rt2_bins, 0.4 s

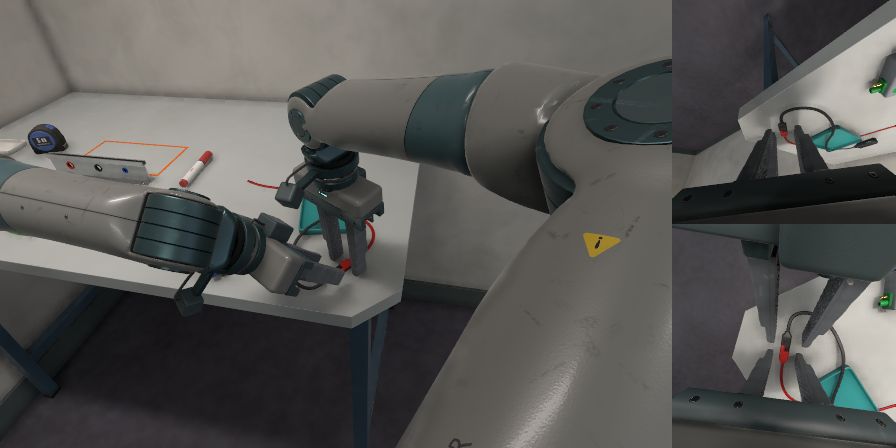R 684 -252 16, 9 -6 -99, 59 81 0, 40. L 644 -222 32, 56 -41 -72, 58 81 0, 40. Camera 230 -329 461, 76 15 -63, 16 -99 -5

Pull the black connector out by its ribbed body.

0 128 128 130 128 128 128 254 134 124 120 129 129 126 175
